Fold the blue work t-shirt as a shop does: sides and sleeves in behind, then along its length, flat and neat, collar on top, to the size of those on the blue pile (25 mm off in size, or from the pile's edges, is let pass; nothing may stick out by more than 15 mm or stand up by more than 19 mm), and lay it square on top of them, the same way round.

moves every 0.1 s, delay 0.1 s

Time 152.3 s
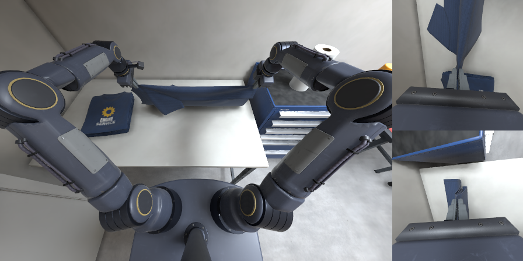C557 R578618393499593537501537407004e582547294 L421617393500593537499537407004e418548294 E500557

hold
hold
L499499498
hold
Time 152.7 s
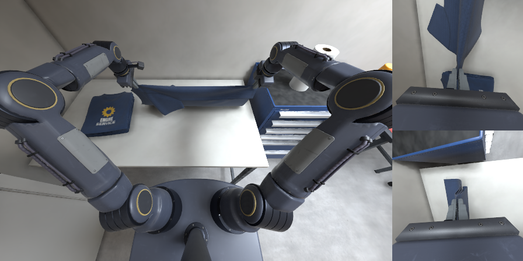C557 R578618393499593538501538407004e583547294 L421617393500593537499537407004e418548294 E500557

hold
hold
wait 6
R500502496 L500501496
R500505493 L500505492501500500500
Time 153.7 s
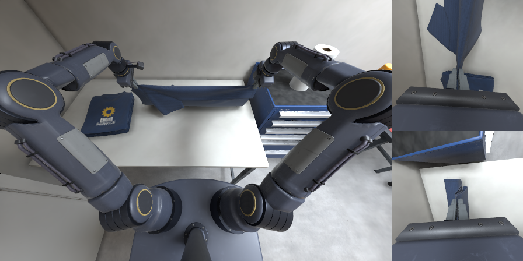C557 R578618393499593538501538407004e583547294 L421617393500593537499537407004e418548294 E500557

R500508489501500500500 L500508489
R500510488502500500500 L500510488502500500500
R501512486 L500511486
R501513484502500500500 L499513484502499500500
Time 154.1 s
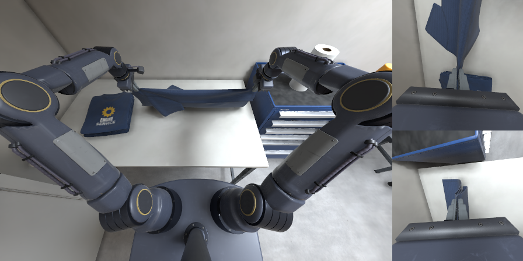C557 R577621390499592539501539408004e583546291 L421621390500592539499539408004e417546291 E500557

R500514482502500500500 L499515482502499500500
R500515481502500500500 L500516481502500500500
R500517480502500500500 L500516480502500500500
R500518479503500500500 L500517479503500500500
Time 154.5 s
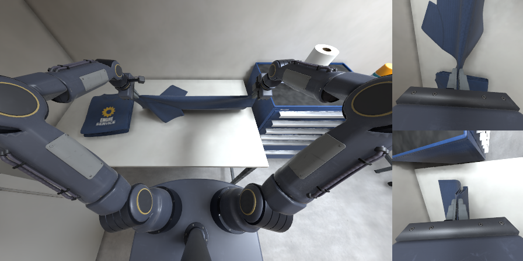C557 R578627383499591541501541409004e584544287 L421627383500591541500541409004e416544286 E500557

R500518478503500500500 L500517478503500500500
R500517477503500500500 L500518477502500500500
R500517477 L499518477502500500500
R500516478502501500500 L499516478503500500500
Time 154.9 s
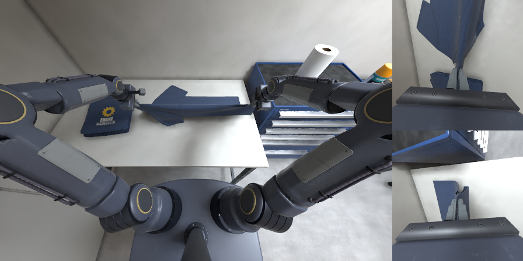C557 R578635375499590545501545410004e584542281 L421635374500590544500544410004e416542281 E500557

R501516479502500500500 L500515479
R500516479503500500500 L500516479502500500500
R500514481 L500514481502500500500
R500513482502500499500 L500513482502500500500
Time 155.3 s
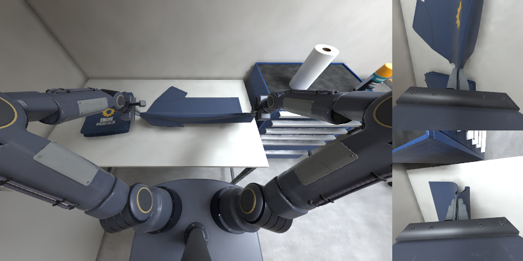C557 R578642366499588547500547412004e584541278 L421642366500588547500547412004e416541277 E500557

R500510484502500499500 L499510484502500500500
R500509486502500500500 L500509486
R500507488 L500507488501500500500
R500505490 L500506491501500500500
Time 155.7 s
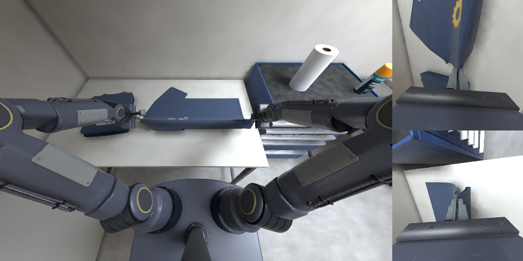C557 R578647360499587550501550413004e583540276 L421647359500587549500549413004e417540275 E500557

R500503494501500500500 L500503494
L500500497
hold
hold
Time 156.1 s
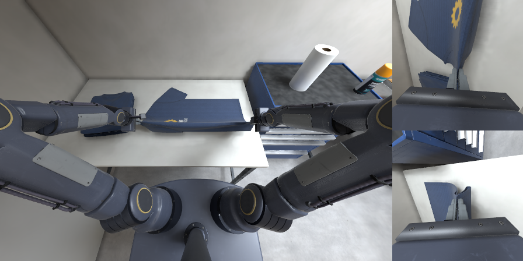C557 R577649357499586550500550414004e583540276 L421649357500587550500550413004e417540275 E500557

hold
hold
hold
hold
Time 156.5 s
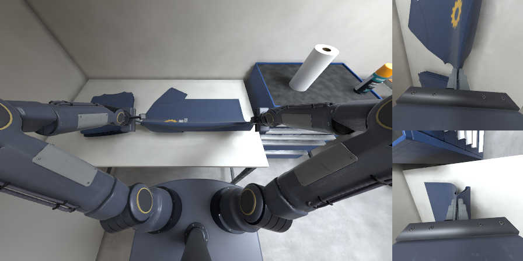C557 R577649357499586550500550414004e583540276 L421649357500587550500550413004e417540275 E500557

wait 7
R501502497 L500503498501500500500
R501506495501500500500 L500506496502500500500
R500510494502500500500 L499510493502500500500
R500511492502500500500 L499511492502500500500
R500513490502500500500 L500513490502500500500
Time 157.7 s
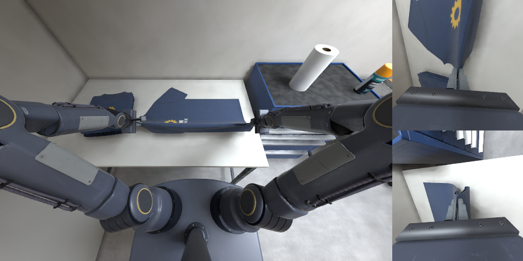C557 R578651356499586551500551414004e582540277 L421651356500586551500551414004e417540276 E500557

R500513489503500500500 L500514489503500500500
R500515487503500500500 L500514487503500500500
R500514486503500500500 L500515486503500500500
R500514484503500499500 L499514484503500500500
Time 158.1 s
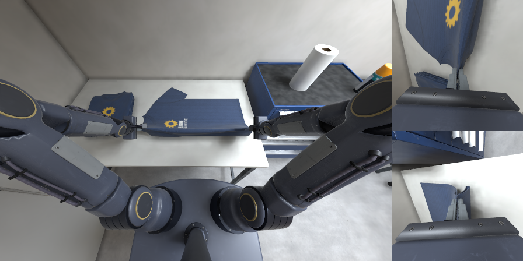C557 R578657352499584554500554416004e577539283 L421657351500584554500554416004e422540281 E500557

R500513482503500499500 L499513482503500500500
R501512480503500500500 L499512479503500500500
R501512478503500500500 L500512478503500500500
R501512476503500500500 L500511476503500500500
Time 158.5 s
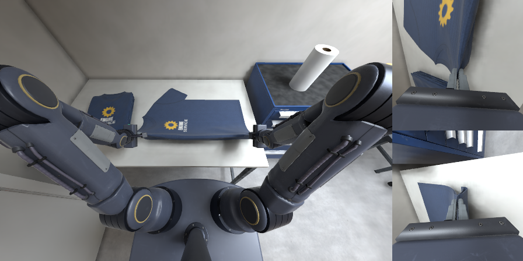C557 R578663345499582557501557418004e572540289 L421663344501582558500558418004e427540287 E500557

R500511476503500500500 L499511476503500500500
R500511477503501500500 L500511477503500500500
R500511478503500500500 L500512478
R500511480502500500500 L500512479502500500500
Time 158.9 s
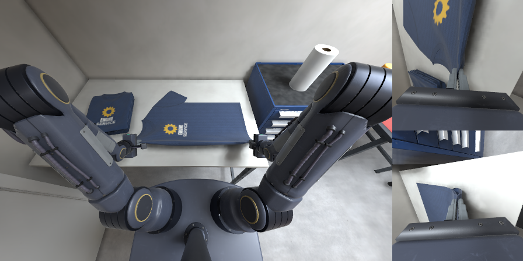C557 R578668335499579561500561421004e571544296 L421668335500579561500561421004e426544293 E500557

R500511481502500500500 L500511480502500500500
R500511482 L500511482
R501510484502500500500 L500510485501500500500
R500509486 L500509486502500500500
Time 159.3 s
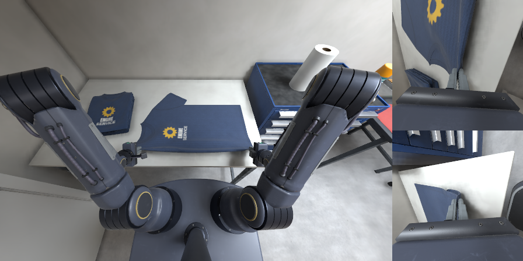C557 R578673328499578563500563422004e574551304 L421673327500578563500563422004e423550301 E500557

R500509487 L500508487
R500507490501500500500 L499507490
R500505492 L500505492501500500500
R500502495
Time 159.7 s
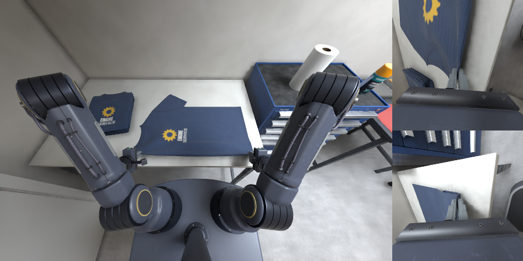C557 R578677323499577564500564423004e578558311 L421676322500577564500564423004e419556307 E500557

L500500497
hold
hold
R500500499
hold
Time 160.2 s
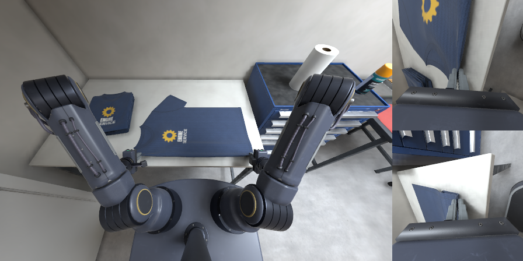C557 R578677322499577564500564423004e579560312 L421677321500577564500564423004e418558308 E500557

hold
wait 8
R501499499500500500516 L500500499500500500516
hold
hold
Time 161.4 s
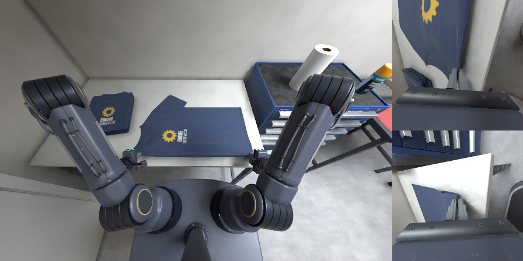C557 R578677322499577564500564423004e579560312 L421677321500577564500564423004e418558308 E500557

hold
hold
hold
R501498497499500500500 L499498498499500500500
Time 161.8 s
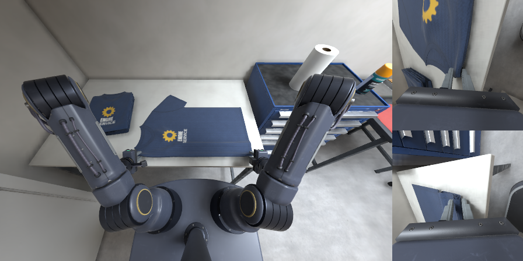C557 R578677322499577564500564423020e579560312 L421677321500577564500564423020e418558308 E500557

R504496493496500500500 L496495494496500500500
R506493491494500500500 L493492491493500500500
R507491491493500500500 L493491490492500500500
R506489494492500500503 L494490493492500500503
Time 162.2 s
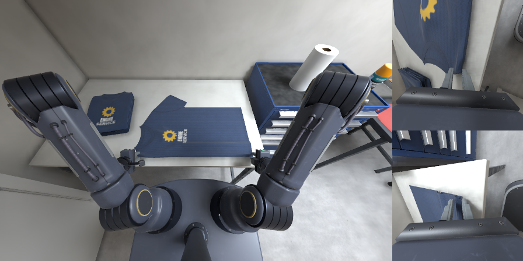C557 R580676319499581559500559419020e578555307 L419675319500581559500559419020e419553303 E500557

R504488497492500500500 L495488497492500500500
R503486499492500500505 L496486499492500500505
R503485499492500500500 L497485499492500500500
R503484500492500500500 L498484500493500500500
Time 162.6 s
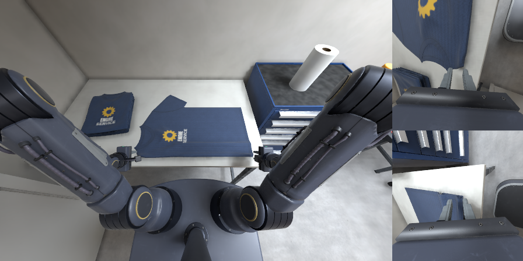C557 R581671318499587550500550413025e576543292 L417670318501587550500550413025e422542288 E500557

R501484501492500501500 L500483501493500499500
R501485501493500500503 L499485502493500500503
R502489503 L497489503
R501495504498500499500 L498494504498500501500
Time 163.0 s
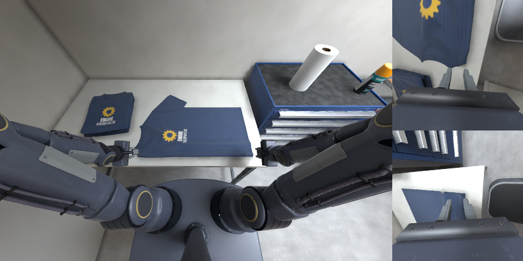C557 R582664320499591541500541409028e578537272 L416664319501591541499541409028e420537270 E500557

R500498505e508502494 L500498505
R500499505499500500500e513504492 L500498505e505499505
R500498504499500500500e516505490 L501497504498500500500e510498507
R500497506499500500503e514505490 L502496506498500500503e515497509
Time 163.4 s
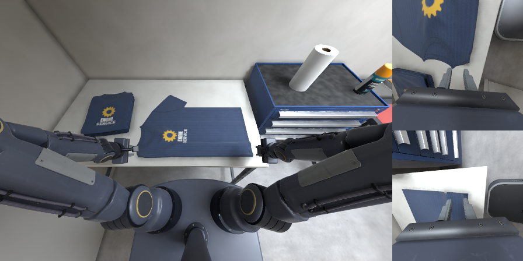C557 R582664321500592539500539408028e582537268 L416663321500591540499540409028e420537268 E500557

R499494511498500500500e513505492 L502495511496500499500e523496515
R497494514497500500505 L502494514495500499505e530497518
R496492519495499501500 L502492519494499500500e539497525
R496492525494499500509 L503490525494499500509e545500531
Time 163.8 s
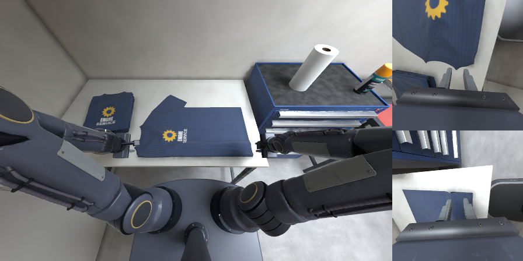C557 R582661326500594535500535406028e587539265 L417661326500594535499535406032e428535274 E500557

R496493531493500500500 L503492530493500500500e546505536
R496495533493500500500 L503495533493500500500
R496496536493500500500 L503497536493500500500
R497498537494500500503 L503499537494500500503
